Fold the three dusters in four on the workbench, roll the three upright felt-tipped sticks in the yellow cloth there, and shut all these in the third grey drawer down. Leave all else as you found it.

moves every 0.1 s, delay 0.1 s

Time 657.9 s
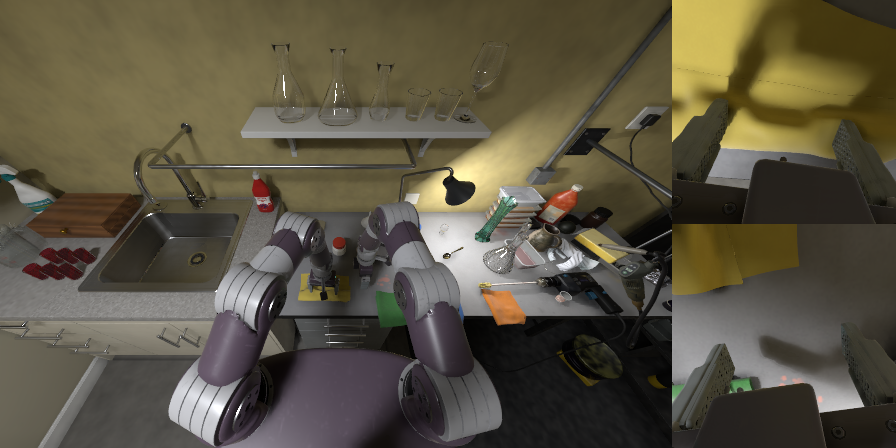C548 R529714366500600500500500600093e533594334 L487719352499600500599501490092e478596328 E500548

hold
hold
hold
hold
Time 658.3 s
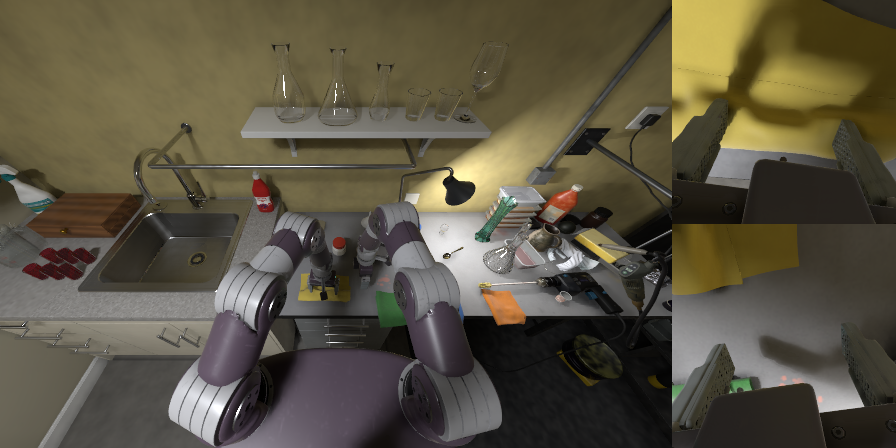C548 R529714366500600500500500600093e533594334 L487719352499600500599501490092e478596328 E500548

hold
hold
hold
hold
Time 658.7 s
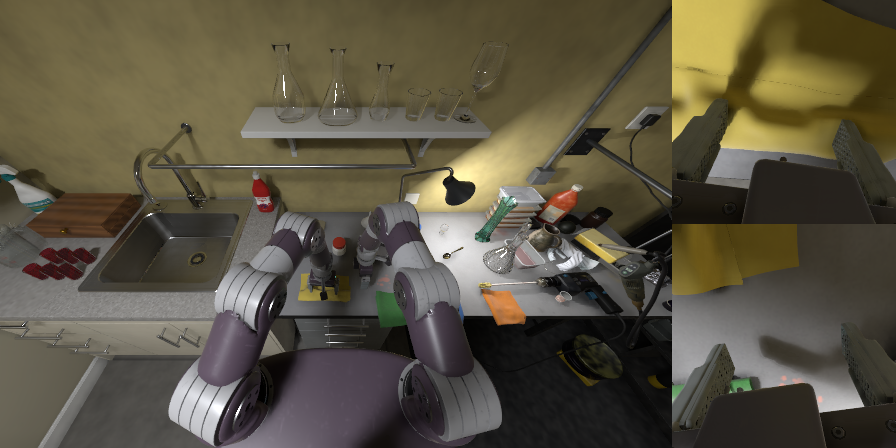C548 R529714366500600500500500600093e533594334 L487719352499600500599501490092e478596328 E500548

hold
hold
hold
hold
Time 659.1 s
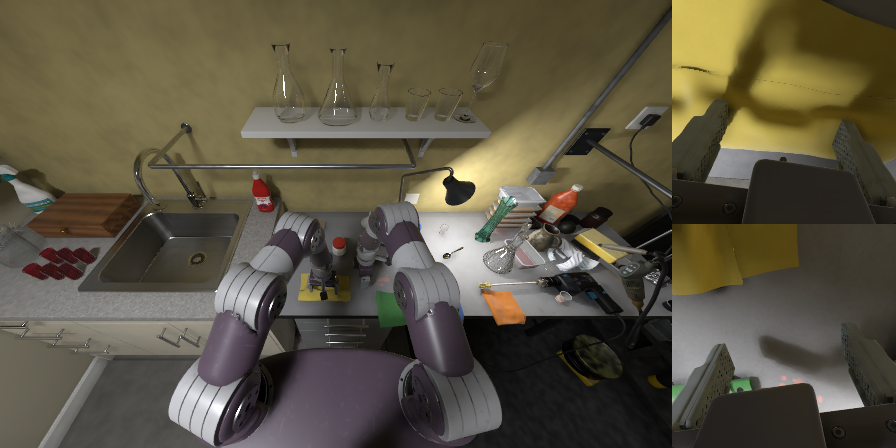C548 R529714366500600500500500600093e533594334 L487719352499600500599501490092e478596328 E500548

hold
L500496499
L500493498
L500493496
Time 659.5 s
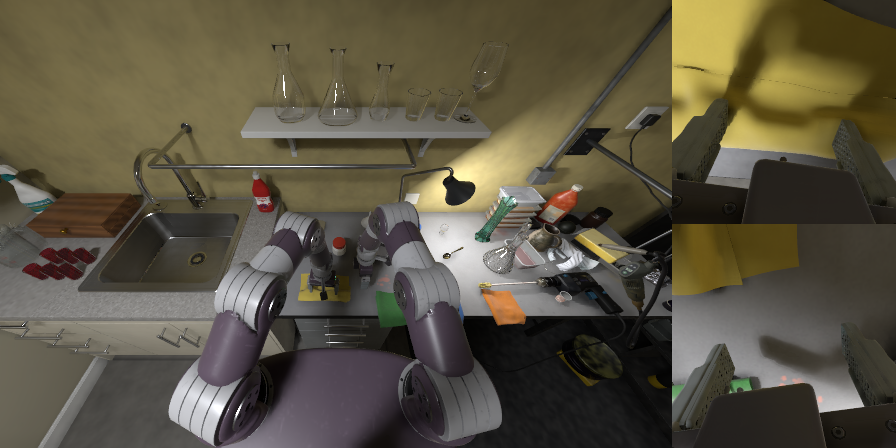C548 R529714366500600500500500600093e533594334 L487718352499600500599500490092e478596327 E500548

L500496492500499500500
L500498490500498500500
L500500490500498500500
L500504493
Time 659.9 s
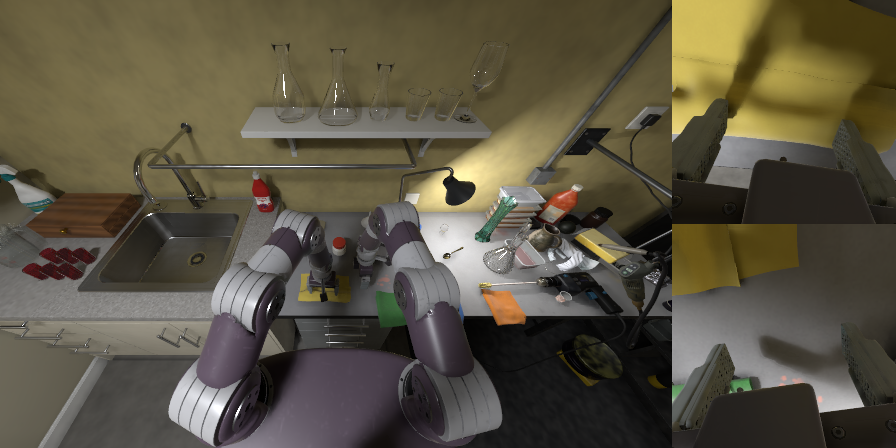C548 R529714366500600500500500600093e533594334 L487716349500600500600500492092e478593326 E500548

L500507497
L500505500
L500502501
L500501503
